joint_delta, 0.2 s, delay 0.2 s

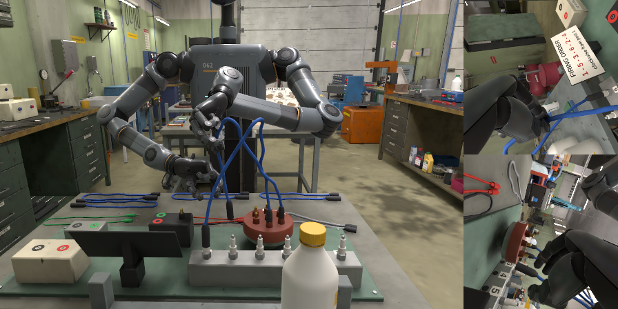R joints 15 53 -58 112 8 7 -38, 515 -22 138, 85 39 -35, -35 92 17, 26, tips 17 25 123, 25 68 125, 6 68 124, -13 40 67. L joints 44 31 -53 114 1 -76 -5, 616 20 300, 70 43 -57, -51 86 2, 0, tips 17 -40 124, 24 -50 125, 6 -45 121, -14 -43 56. Torso joints 724. Base. Camera 1281 106 473, -96 -8 -28, -8 100 -1

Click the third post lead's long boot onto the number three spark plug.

R526438483404480587447499t500500500i500499500m500499500r500500499 L500500500500500499500500t505463480i498520491m500508495r500500500 B500500500
